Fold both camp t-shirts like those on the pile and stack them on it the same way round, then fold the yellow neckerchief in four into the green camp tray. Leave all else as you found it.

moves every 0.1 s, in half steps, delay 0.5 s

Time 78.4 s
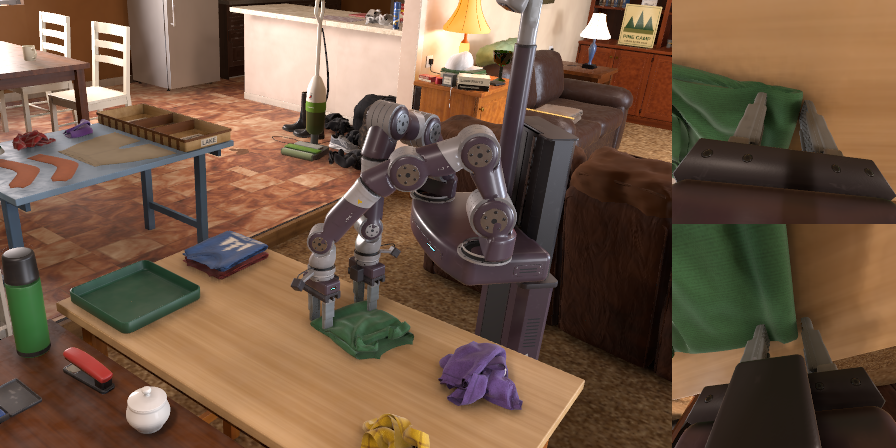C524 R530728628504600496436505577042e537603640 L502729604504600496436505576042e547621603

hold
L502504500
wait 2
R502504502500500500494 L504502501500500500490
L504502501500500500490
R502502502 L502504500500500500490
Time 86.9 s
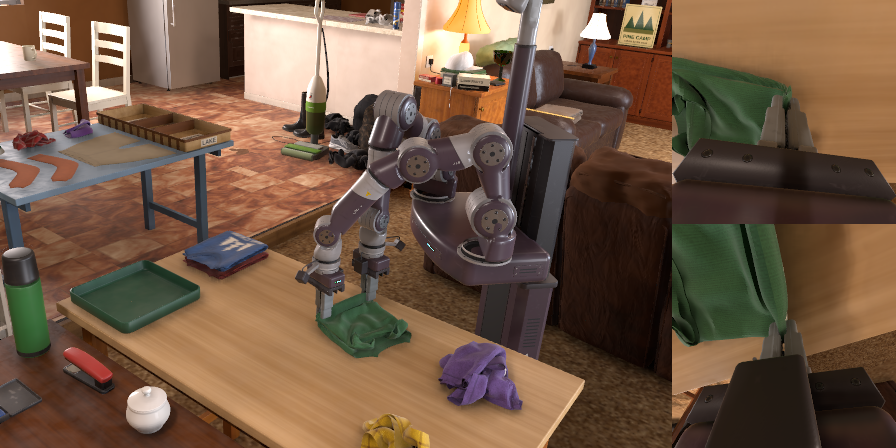C524 R531720626500600499436501577008e541596639 L503721602500600499436500577007e552615601

R514456482e514486511 L514456482e516466493
R514456480e526476515 L514454482e512460492
R514456480e514488511 L514454482e514460492
R514456482e523478517 L514456482e514462492
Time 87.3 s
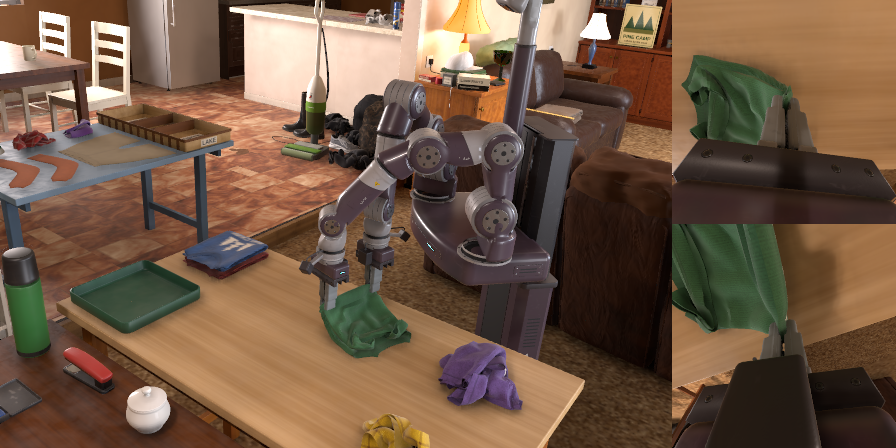C524 R533711623500600500436500577008e546590642 L505713599500600500436500577007e556609599

R514456482e512488512 L514456482e511462494
R514458482e521484518 L514458482e513466494
R514458482e512494510 L514456482e515466495
R513458484e519486516 L514458482e515468495
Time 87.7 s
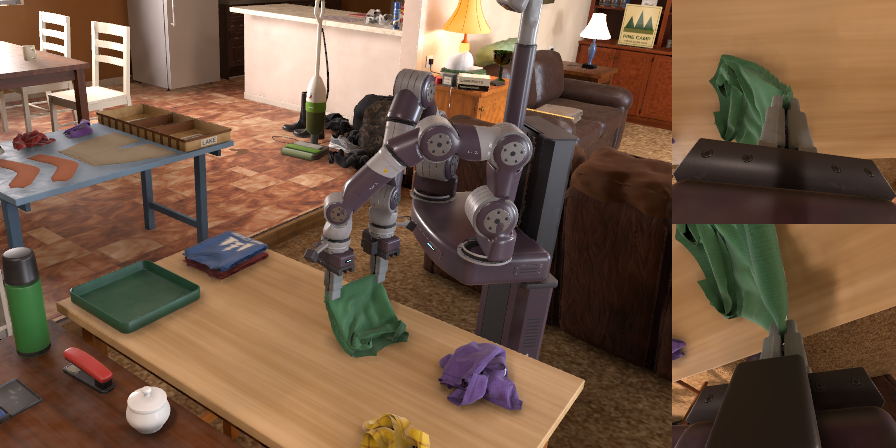C524 R536702618500600500436500577008e552584645 L508703595499600500436499577007e561601597

R511460484e511494508 L511460484e513470494
R508476491 L508476491e509484498
R504492499 Le502496500
hold
